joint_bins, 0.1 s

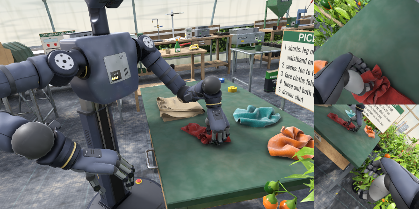R joints 32 92 -45 111 123 -44 -55, 433 -351 939, 8 12 -99, 55 82 14, 48, tips 15 16 124, 21 79 126, 4 78 125, -13 79 122, -28 81 109. L joints 33 18 -34 102 36 -101 0, 492 112 841, -26 23 -94, -71 62 34, 27, tips 15 -25 124, 21 -65 125, 4 -68 125, -13 -66 122, -27 -68 109. Torso joints 686. Base. Camera 794 -590 1317, -58 72 -38, 80 60 -9

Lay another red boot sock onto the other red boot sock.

128 128 128 128 128 128 128 127 128 128 128 128 128 128 128 128 128 128 128 128 128 128 128 127 129 128 130 128 127 128 52 128 127 128 128 129 128 128 129 128 128 129 128 128 129 128 128 128 128 128
